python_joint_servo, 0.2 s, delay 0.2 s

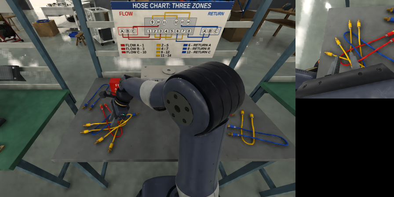R joints -33 25 89 32 65 -93, 371 329 96, -19 45 -87, 93 38 -1, 32. Torso joints 405. Base. Head 0 44. Camera 23 154 585, 72 0 -69, 0 -100 0
arm.servo_j([-0.573, 0.431, 1.551, 0.559, 1.134, -1.616])
arm.gripper.move(0.032)
torso.move(0.405)
base.move(0.000, 0.000, 0.000)
head.move(-0.002, 0.762)

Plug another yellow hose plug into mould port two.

arm.servo_j([-0.734, 0.550, 1.446, 0.554, 1.236, -1.828])
head.move(-0.004, 0.763)
